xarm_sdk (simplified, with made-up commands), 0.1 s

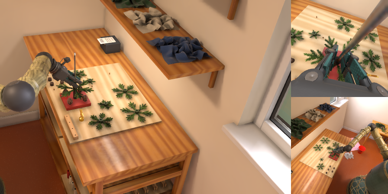R 733 100 964, 68 18 -71, 25 -97 0, 19. Camera 699 -1456 2084, 21 77 -61, 98 -18 12
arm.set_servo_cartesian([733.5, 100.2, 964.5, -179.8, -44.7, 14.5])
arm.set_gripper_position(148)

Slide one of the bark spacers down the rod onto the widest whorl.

arm.set_servo_cartesian([733.2, 100.9, 964.3, -179.8, -44.7, 14.5])
arm.set_gripper_position(271)
